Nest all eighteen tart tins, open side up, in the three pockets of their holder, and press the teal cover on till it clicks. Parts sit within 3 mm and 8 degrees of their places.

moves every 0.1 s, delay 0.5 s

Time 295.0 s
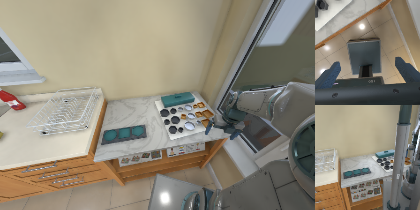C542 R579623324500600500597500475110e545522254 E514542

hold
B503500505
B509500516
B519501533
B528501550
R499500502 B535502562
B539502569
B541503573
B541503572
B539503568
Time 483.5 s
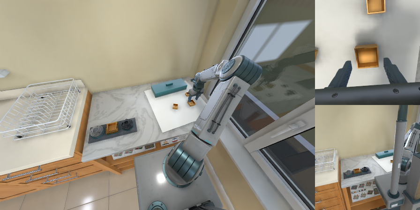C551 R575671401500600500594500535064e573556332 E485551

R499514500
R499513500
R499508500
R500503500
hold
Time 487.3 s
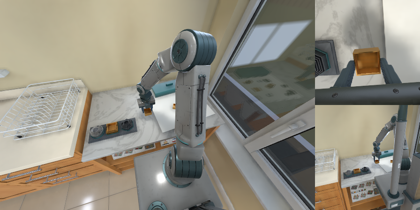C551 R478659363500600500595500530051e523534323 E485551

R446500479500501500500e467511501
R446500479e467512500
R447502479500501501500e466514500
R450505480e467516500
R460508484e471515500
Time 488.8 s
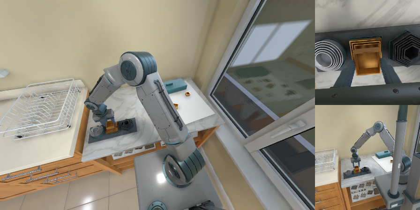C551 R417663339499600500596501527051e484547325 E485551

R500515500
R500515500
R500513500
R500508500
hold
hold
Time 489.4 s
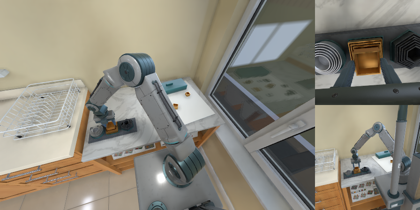C551 R417667339499600500597501525051e482549326 E485551

hold
R500499500500500500510
R500499500500500500508
hold
hold
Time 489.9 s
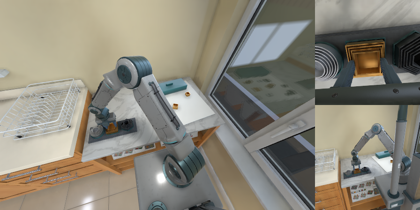C551 R417672339499600500597501525051e480552327 E485551

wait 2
R503491501
R508482503500502500500
R523481510500504500500
R539488517500505500500e530483502
R549493521500505500500e534484504
R552496522500505500500
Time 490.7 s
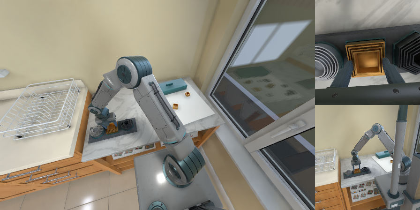C551 R417672339499600500597501525059e480551327 E485551

R551499521500505500500
R551500522500505499500
R552500522500505499500
R551500522500506500500
R552500522500506500500
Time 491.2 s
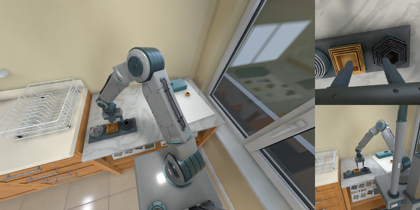C551 R431665345499600500598501519059e492544326 E485551

R551500522500505499500e531496503
R551500522500505499500e531497503
R551500522500505500500
R552500522500505500500
R552500522500505500500
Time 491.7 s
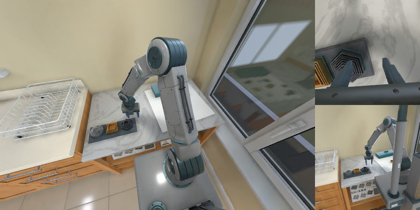C551 R458665356499600500600501510059e507538327 E485551

R551500522500506500500
R551500522500506499500
R551500522500505499500
R551500522500505500500
R551501522500506500500e529507504
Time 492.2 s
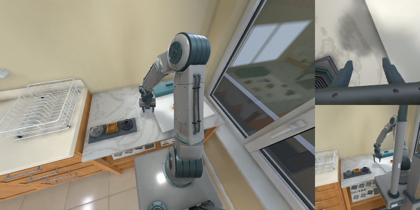C551 R485665368499600500600501500059e523537328 E485551

R551502522500506500500
R550506521500505500500
R546509519500505499500
R535513515500504499500
R521515510500503500500
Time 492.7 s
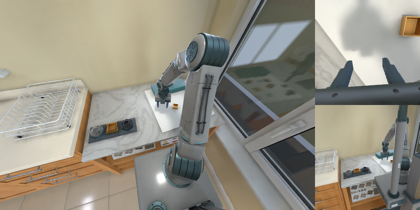C551 R512665379499600500600501491059e537538328 E485551

R510510504
R503504501
hold
hold
hold
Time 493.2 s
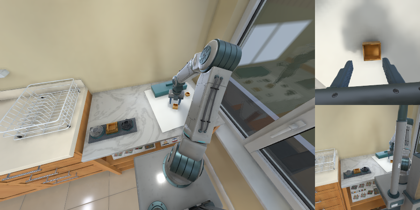C551 R536669390500600500598500481059e549544332 E485551

hold
R499506500500500500496
R500512501
R500515501
R500512501
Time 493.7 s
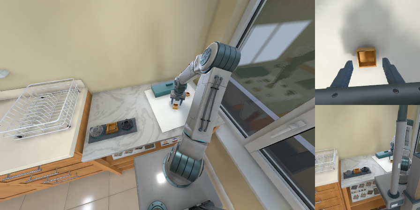C551 R538671391499600500598501480059e550545334 E485551

R500507500
hold
hold
hold
R500500500500500500481
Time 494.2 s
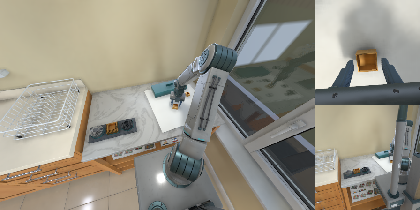C551 R538676391499600500598501480055e550548336 E485551

hold
hold
hold
hold
hold
R500489500
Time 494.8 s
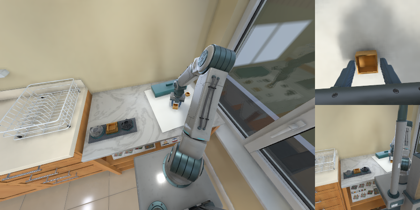C551 R538677391500600500598500480042e550549338 E485551

R498476499
R489464495500499500500
R478460490500497500500e490476475
R464467484500496500500e484478477
R454479480500495500500e479483483
R448490478500494500500e476488490
R447495477500494500500e476491494
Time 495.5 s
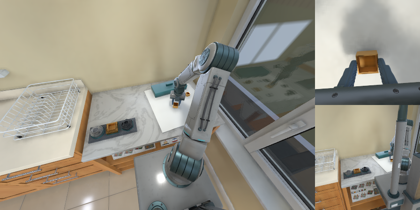C551 R538671391500600500598501480042e550546335 E485551

R447498477499494500500
R447499477499494500500
R446500477500494500500
R446500477500494500500
R447500477500494501500
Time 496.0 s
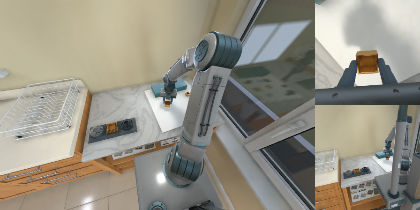C551 R516658382500600501599500489042e541536325 E485551

R447500478500494501500
R447500477500494500500e476503502
R446499477500494500500
R447499477500494501500
R447500477500494501500
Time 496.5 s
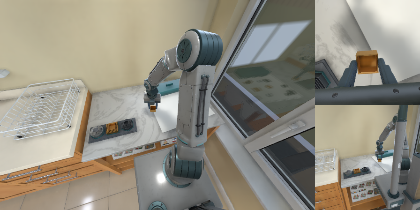C551 R488658370500600500600500499042e527534324 E485551

R447500478500494500500
R446500478500494500500
R447500477500494500500
R447501477500494501500e471513504
R447502477500494501500
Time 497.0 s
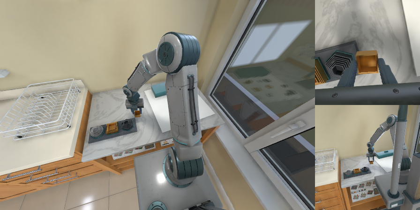C551 R460658357500600500599500510042e513535324 E485551

R451504479500494500500
R461508483500495500500
R473510489500497501500
R487507495
hold
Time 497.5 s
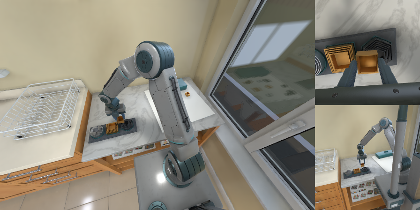C551 R432658346500600500598500521042e497540325 E485551

hold
hold
R500506500
R500512499500499500500
R500516499
